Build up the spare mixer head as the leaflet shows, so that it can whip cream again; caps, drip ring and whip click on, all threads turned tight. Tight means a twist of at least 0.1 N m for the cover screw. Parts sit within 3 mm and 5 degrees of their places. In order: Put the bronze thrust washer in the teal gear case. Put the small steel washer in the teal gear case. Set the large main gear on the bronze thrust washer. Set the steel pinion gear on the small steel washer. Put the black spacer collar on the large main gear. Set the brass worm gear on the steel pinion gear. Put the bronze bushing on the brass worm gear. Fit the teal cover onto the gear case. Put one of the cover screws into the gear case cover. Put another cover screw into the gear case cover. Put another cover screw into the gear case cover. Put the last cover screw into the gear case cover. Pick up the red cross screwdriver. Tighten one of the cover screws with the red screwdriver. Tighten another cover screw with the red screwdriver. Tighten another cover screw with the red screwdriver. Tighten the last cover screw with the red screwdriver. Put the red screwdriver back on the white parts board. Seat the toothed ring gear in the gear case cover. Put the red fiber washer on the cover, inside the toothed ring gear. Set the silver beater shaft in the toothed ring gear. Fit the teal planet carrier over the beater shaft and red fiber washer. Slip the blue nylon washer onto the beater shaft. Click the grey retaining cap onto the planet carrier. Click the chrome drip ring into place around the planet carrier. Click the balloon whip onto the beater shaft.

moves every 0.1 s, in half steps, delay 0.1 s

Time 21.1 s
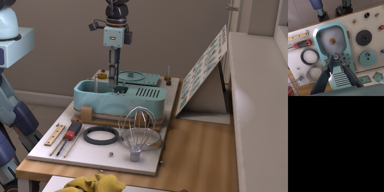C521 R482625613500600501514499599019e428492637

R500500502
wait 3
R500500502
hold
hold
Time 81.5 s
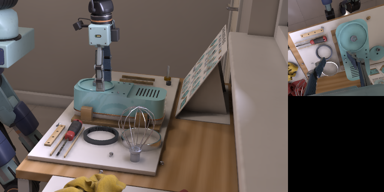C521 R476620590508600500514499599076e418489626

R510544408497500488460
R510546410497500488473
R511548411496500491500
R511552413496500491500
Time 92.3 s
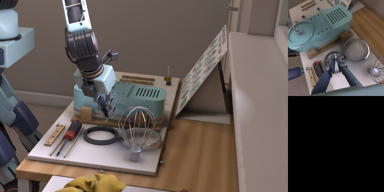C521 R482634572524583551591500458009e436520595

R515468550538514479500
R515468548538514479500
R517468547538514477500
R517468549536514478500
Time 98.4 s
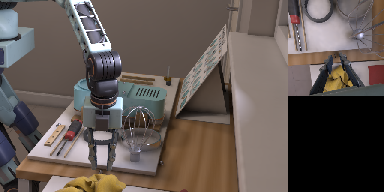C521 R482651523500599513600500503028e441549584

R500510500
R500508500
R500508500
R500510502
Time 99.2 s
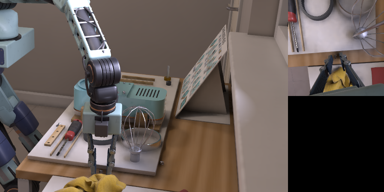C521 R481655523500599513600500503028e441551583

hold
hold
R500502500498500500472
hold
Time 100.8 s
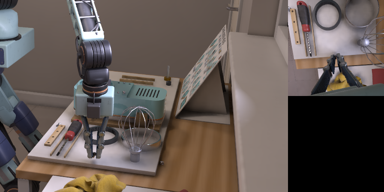C521 R476647533500599512600499503009e441535590

R508524508
R504520501
R500510500
hold
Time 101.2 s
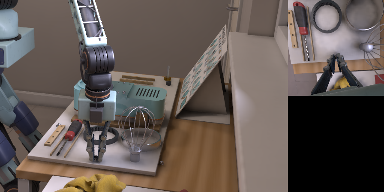C521 R477652535499599512600500503009e443536591

R500500500
hold
R500500500500500500516
hold
hold
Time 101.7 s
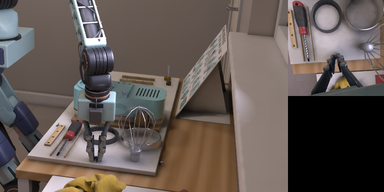C521 R477652535500599512600500503010e443536591

hold
R500498500
R498482500
R494468501498500500506
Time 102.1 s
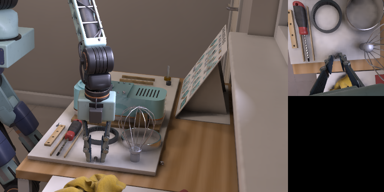C521 R477651535500599512600500503026e443536591

R492474510488500501500
R492488520482500500500
R501502520484500500500
R508512510490500500500
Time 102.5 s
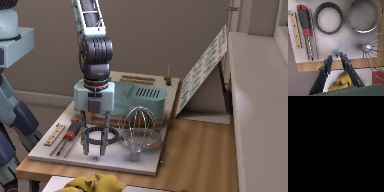C521 R475647537500600505600500503032e443527597

R509512504
R504504501498500500500
hold
hold
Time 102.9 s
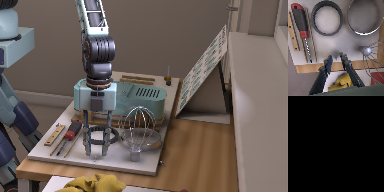C521 R476648539500600500600500503032e445526600

R500504500500506500486
R500506502500512500500
R502508502500518500500
R502508500500524500500
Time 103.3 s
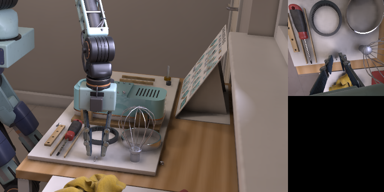C521 R477649539500600499600500499020e445527601

R500508500500522500500
R500508502500518500500
R500510502500512500500
R502510500
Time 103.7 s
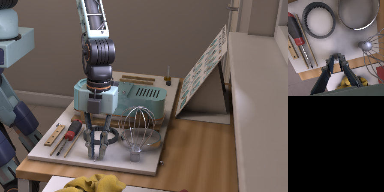C521 R477651539500600499599500483018e447528601

R500506498500502500500
hold
R500500500
R500500500500500500482
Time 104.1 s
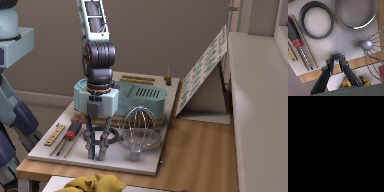C521 R477652539500600499598500480018e447529601

hold
hold
hold
hold
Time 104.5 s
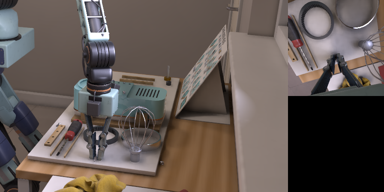C521 R477652539500600499598500480010e447529601

hold
hold
hold
R500480500
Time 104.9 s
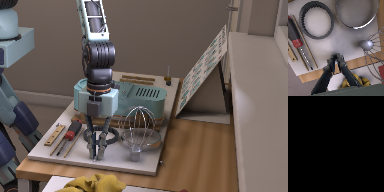C521 R477652539500600499598500480009e447529601

R500460502
R499448504
R494452510504500499500
R498462527518506496500
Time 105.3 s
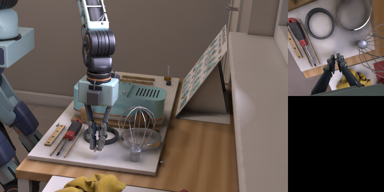C521 R477644539501600499598499480009e446525603

R502474547531512493500
R503480559539514491500e479500472
R504478565542514486500e476500468
R507476566542514484500
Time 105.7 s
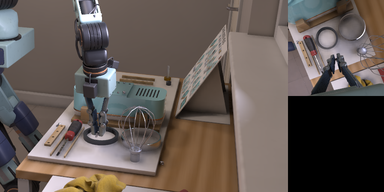C521 R477638550507597522596500472009e441521600

R507476566542516484500
R507476566542516484500
R505476569541516483500
R505476567541514481500
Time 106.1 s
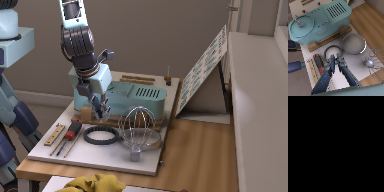C521 R478633565521585548592499461009e435520594

R505476567541514481500
R506478562539514481500
R506478562538516479500
R506476562538516477500
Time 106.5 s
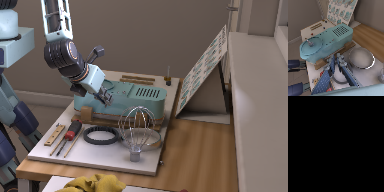C521 R479627579538564567587499451009e429520588

R504476565536514478500
R505482560532514478500
R504490554530514479500
R503498542523510483500
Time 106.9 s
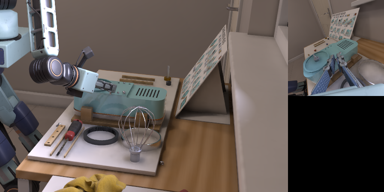C521 R480623593555538575581499441009e424522582

R502504528516506488500
R501502514509502494500
R499500504
hold
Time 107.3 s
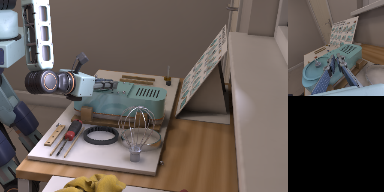C521 R480623598560525576578500438009e422527578

hold
R500502500
R500506502
R500510502
R500510502
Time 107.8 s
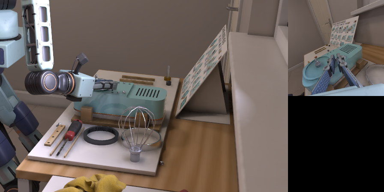C521 R480624598560525576579500438009e422528578

R500510502
R500512500
R500512500
R500508500
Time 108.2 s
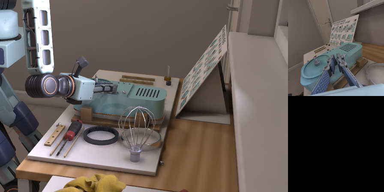C521 R480627599560525576579500438009e422530577

R500504500
hold
hold
R500502500500500500510
R500502500500500500507
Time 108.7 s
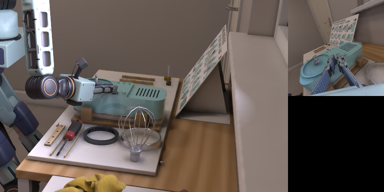C521 R480627599560525576579500438009e423531577

hold
hold
R499494496498498500511
R500480492496496501500
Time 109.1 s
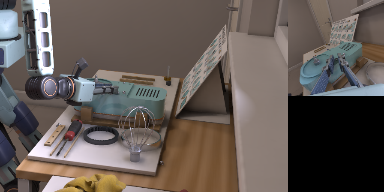C521 R480627599560525576579500438017e423531576

R504470489493486504500
R511474487487472507500
R522482487484464510500
R524484486482460510500
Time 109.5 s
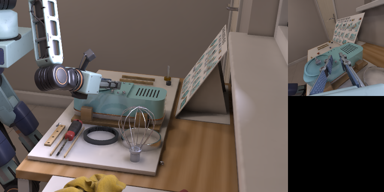C521 R481622596547533582587499451027e424527580

R524486486479460509500
R526492486479460507500
R526498486479458505500
R526502486478458501500
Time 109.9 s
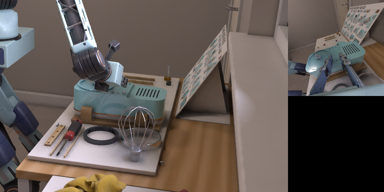C521 R487619592518549585598499480027e433529585

R524506486475458499500
R523510485475458499500
R523512485477456499500
R522512487477456497500
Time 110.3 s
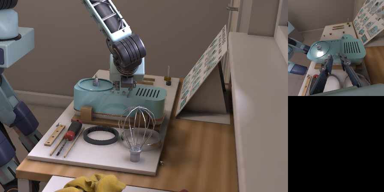C521 R492621589491564577599498513027e443536590

R524512486476456495500
R527512482476456493500
R530518479477454491500
R532524478478454486500
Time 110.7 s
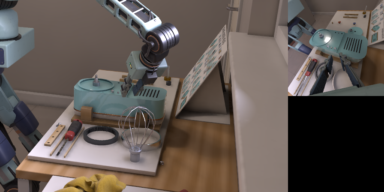C521 R498623585471577557589500545027e451546596

R532528480480452484500
R534532478480452482500
R534534478481452480500
R532532478483450477500
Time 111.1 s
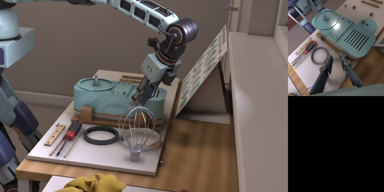C521 R505629580465588533567499574027e457553602

R532528480484448475500
R532528480486450474500
R529526481488458476500
R522518487492470483500
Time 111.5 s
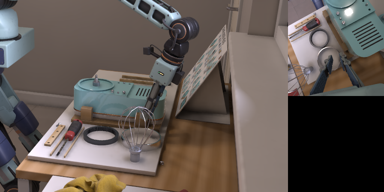C521 R512636576473596511534499594027e459546609

R513510493493480489500
hold
R502500500
hold
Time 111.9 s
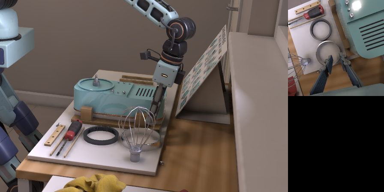C521 R515638575478598504522500598027e458541612

hold
B501499500
B503494500
B506487500
B509479500
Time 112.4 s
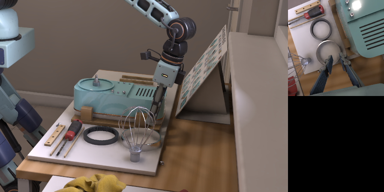C521 R515638574478598504522501597027e459541611

B512474500
B514470501
B516468501
B516467500
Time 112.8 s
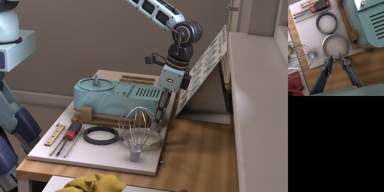C521 R519638563478598504522501597027e462541600

B515469500
B513473500
B510478500
B507483500
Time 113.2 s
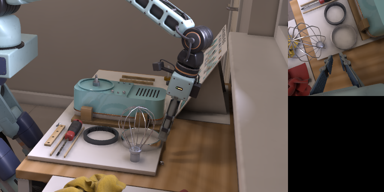C521 R524638548478598505522500597027e467541585

B504490500
hold
hold
R500514498500504498495 B500500500
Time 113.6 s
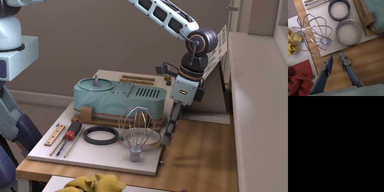C521 R526638543478597505522500597027e469541580

R499532494500510498500
R498546492500514498500
R501546494499514496500
R501540494499512496500
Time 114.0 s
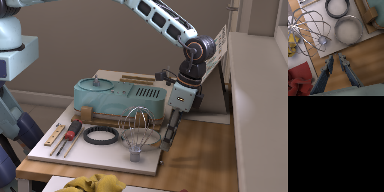C521 R525644542480598506529500596022e469544579

R499528494500510498500
R499514496
R500504500
R500500502500500498500
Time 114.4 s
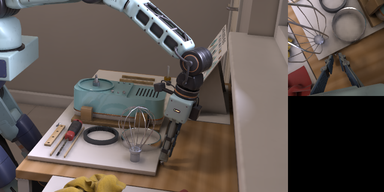C521 R525650541482598507535500594022e470547577

hold
hold
R502500500
R502504502
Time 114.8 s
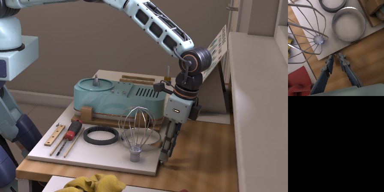C521 R525650541482598507535500594022e469547578

R502510502
R502510502
R502510502
R500510500
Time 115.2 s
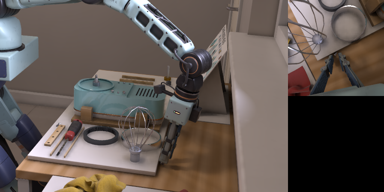C521 R526652542482598507535500594022e470548578

R500510500
R500510500
R500510500
R498510500
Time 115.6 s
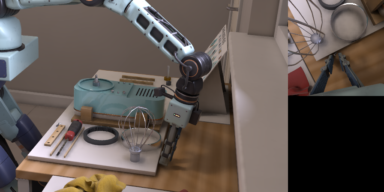C521 R526654542482598507535500594022e470550577

R500508500
R500506500
R500500500
hold
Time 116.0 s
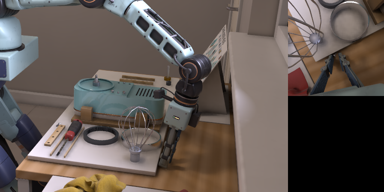C521 R526655542482598507535500594022e470551577

hold
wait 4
R500500500500500500478
hold
hold
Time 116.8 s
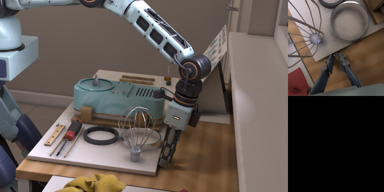C521 R526655542482598507535500594019e470550577

hold
R500502500
hold
hold
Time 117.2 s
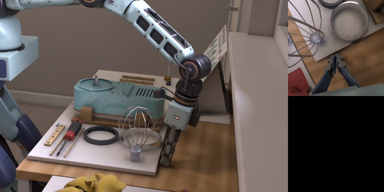C521 R526655542482598507535500594003e470550577

hold
R504482499
R510460498
R512438499
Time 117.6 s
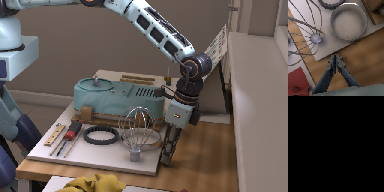C521 R526653542482598507535500594003e470550577

R506428501
R498410500
R488396503
R484390504
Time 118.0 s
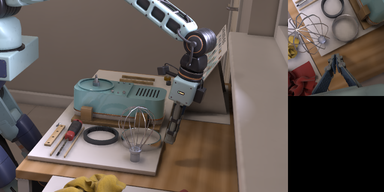C521 R527635542483598506535500594003e468541579

R480394502
R470406505
R457418508
R429452514
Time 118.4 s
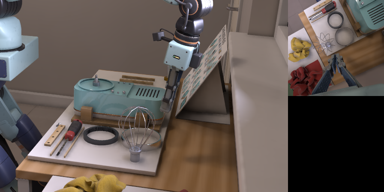C521 R521613543483598506535500594003e462525582

R405484517
R393498518
R393502518
R400518519
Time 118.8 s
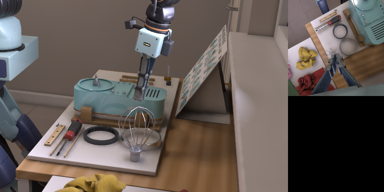C521 R501609546483598506535500594003e450506587

R411538516
R429564512
R441584511
R449592511
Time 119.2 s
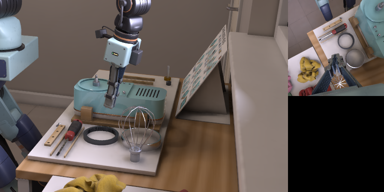C521 R482620549483598507535500594003e442498589

R449594510
R453592509
R461584507
R482564500
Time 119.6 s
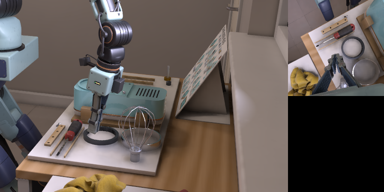C521 R472641551482598507535500594003e446503584

R501546496
R507532496
R506522499
R502510500
